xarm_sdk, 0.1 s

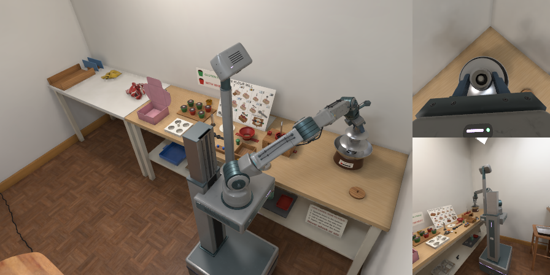R 436 676 1041, 33 42 -85, 78 -63 -1, 51. Base. Camera 560 -749 2069, -51 58 -64, 80 59 -10
arm.set_servo_cartesian([435.8, 675.8, 1040.5, -179.4, -32.1, 50.9])
arm.set_gripper_position(394)
base.move(0.0, 0.0, 0.0)

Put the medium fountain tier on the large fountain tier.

arm.set_servo_cartesian([435.8, 676.1, 1034.3, -179.4, -32.1, 50.9])
arm.set_gripper_position(317)
base.move(-0.1, 0.0, 0.0)
